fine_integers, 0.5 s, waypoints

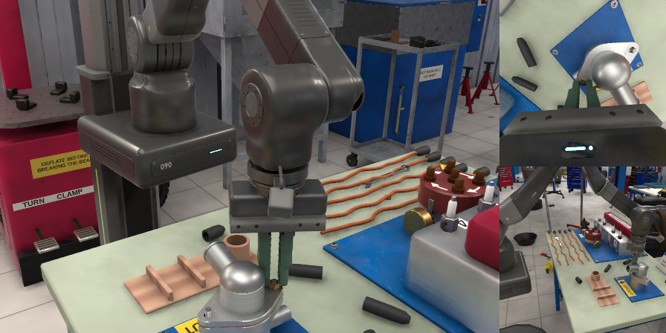R 626 -201 91, 0 0 -100, -60 -80 0, 11. Camera 1006 -579 465, -69 61 -39, 66 75 1
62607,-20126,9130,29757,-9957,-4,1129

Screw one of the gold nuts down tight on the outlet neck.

62933,-19916,9041,24383,-19750,-41,28
